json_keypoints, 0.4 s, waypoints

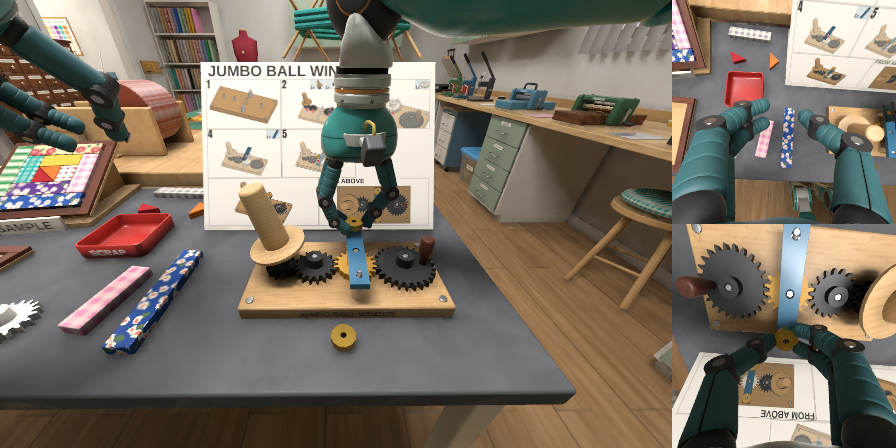R 495 -27 73, 1 0 -100, -14 99 0, 16, tips 0 -17 146, 12 17 147, -12 16 146. L 449 246 204, 58 1 -81, 2 -100 1, 31, tips 0 24 145, 12 -24 147, -12 -24 147. Base. Head 0 32. Camera 198 0 251, 85 0 -53, 0 -100 0
{"right": {"points": [493.8, -26.8, 193.0, 497.3, -45.1, 73.1, 492.1, -9.3, 72.9], "thumb": [0.0, -16.7, 145.5], "index": [11.5, 16.8, 146.7], "middle": [-11.5, 16.3, 146.4]}, "left": {"points": [378.9, 244.8, 301.0, 449.7, 220.2, 203.9, 448.4, 271.2, 203.4], "thumb": [0.0, 24.4, 145.4], "index": [11.5, -23.7, 146.7], "middle": [-11.5, -23.7, 146.7]}, "base": [0.0, 0.0, 0.000], "head": [0.002, 0.562]}

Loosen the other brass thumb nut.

{"right": {"points": [494.6, -26.8, 193.1, 504.7, -31.9, 73.1, 485.4, -22.7, 73.0], "thumb": [0.0, -6.9, 142.2], "index": [11.5, 8.5, 143.8], "middle": [-11.5, 8.7, 144.0]}, "left": {"points": [378.3, 244.5, 302.0, 449.1, 220.3, 204.7, 447.9, 271.6, 204.6], "thumb": [0.0, 25.7, 145.0], "index": [11.5, -24.1, 146.8], "middle": [-11.5, -24.1, 146.8]}, "base": [-0.1, -0.1, 0.000], "head": [0.013, 0.552]}
